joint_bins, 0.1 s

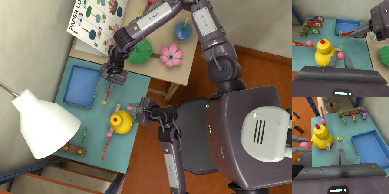R joints 62 83 -77 108 -41 15 -121, 493 -286 114, 36 55 -75, 83 -55 -1, 2. L joints 42 5 -84 105 3 -82 -116, 415 -191 123, 67 -31 -67, -42 -91 0, 23. Torso joints 725. Base. Camera 365 -63 1320, -2 -14 -99, -99 17 0

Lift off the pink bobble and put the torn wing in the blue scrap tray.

127 123 129 122 131 119 139 1 128 128 128 128 128 128 128 42 128 128 128 128
